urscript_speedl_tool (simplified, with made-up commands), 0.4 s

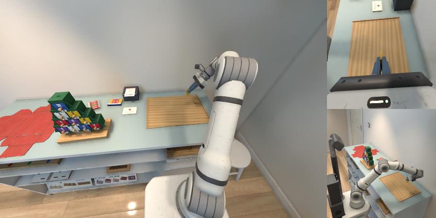R 180 436 640, -62 78 -6, -11 -1 99, 4. Base. Camera 584, 0 69 72, 100 0 0

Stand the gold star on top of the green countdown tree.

speedl(in_tool([0.274, -0.067, 0.087, 0.01, -0.01, -0.02]), a=5)
rq_move(255)
set_base([0.000, 0.000, 0.000])
